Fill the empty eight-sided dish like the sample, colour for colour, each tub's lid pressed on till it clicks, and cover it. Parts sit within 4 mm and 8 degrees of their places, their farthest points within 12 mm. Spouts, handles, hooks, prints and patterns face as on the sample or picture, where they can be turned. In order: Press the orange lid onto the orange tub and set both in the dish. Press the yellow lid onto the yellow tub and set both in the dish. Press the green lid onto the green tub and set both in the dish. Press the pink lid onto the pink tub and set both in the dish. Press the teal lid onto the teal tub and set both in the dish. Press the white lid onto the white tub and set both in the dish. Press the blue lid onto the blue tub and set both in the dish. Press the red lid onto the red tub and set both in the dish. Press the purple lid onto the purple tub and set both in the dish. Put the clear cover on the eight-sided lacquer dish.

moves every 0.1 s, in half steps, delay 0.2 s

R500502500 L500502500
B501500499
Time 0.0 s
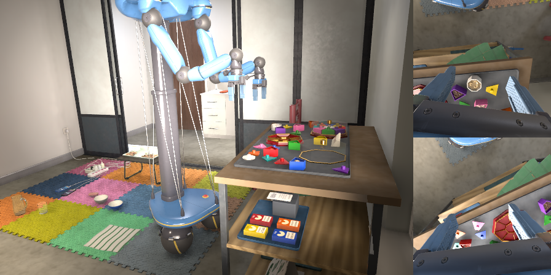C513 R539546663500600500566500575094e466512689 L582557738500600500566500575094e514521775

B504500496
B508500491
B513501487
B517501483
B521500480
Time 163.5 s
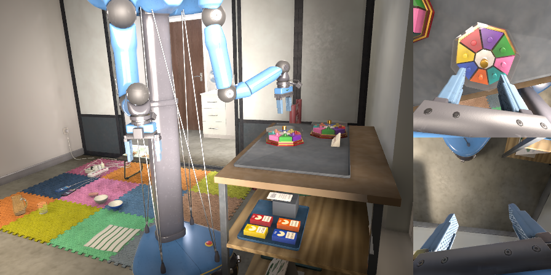C513 R441575502500600500599500489094e410533584 L600564648506600502421506439060e518532638

hold
hold
hold
hold
hold
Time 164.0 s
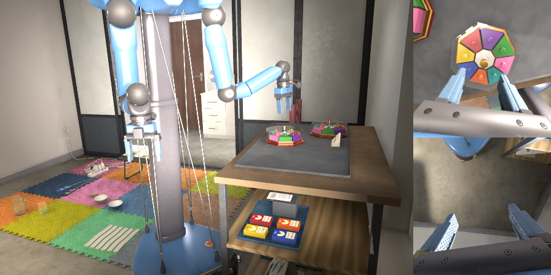C513 R441575502500600500599500489094e410533584 L600564648506600502421506439060e518532638

done
